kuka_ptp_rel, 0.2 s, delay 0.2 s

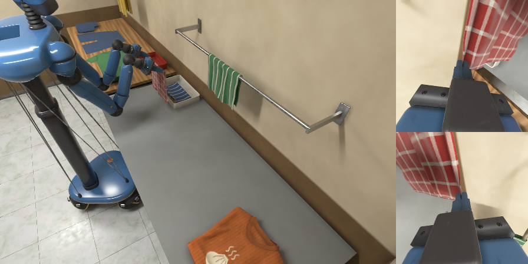R joints -19 22 130 -16 -96 -81, 601 -103 363, 84 0 -54, 54 -1 84, 3. L joints -13 21 132 -11 -97 -84, 600 138 364, 84 0 -54, -54 0 -84, 3. Torso joints 677. Base. Camera 133 -1431 1133, 35 62 -70, 87 -50 -1

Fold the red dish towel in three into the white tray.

R: PTP_REL {A1 -0.63, A2 1.83, A3 -3.15, A4 -0.51, A5 0.44, A6 0.58}
R: GRIP(5.1)
L: PTP_REL {A1 1.73, A2 1.47, A3 -2.32, A4 1.42, A5 0.47, A6 -0.87}
L: GRIP(5.8)
